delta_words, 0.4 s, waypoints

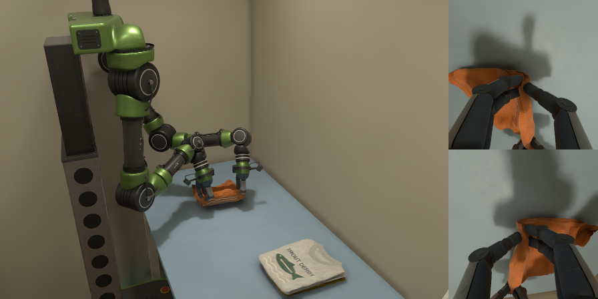R -103 826 1420, 2 98 18, -54 -14 83, 3, tips 0 -9 142, 12 10 145, -12 11 144. L 47 826 1464, -5 99 13, 9 14 -99, 0, tips 0 8 141, 12 -9 144, -12 -9 144. Base. Camera 1693, -1 39 92, 100 3 0

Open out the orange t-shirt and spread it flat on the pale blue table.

R right 18 up 141 away 11 tipnear 3 ccw 23 tipright 17 close 3t500518491i500482492m500484493 L right 14 up 140 away 24 tipnear 10 ccw 11 tipright 8 open 1t500482491i500515493m500516492 B500500500
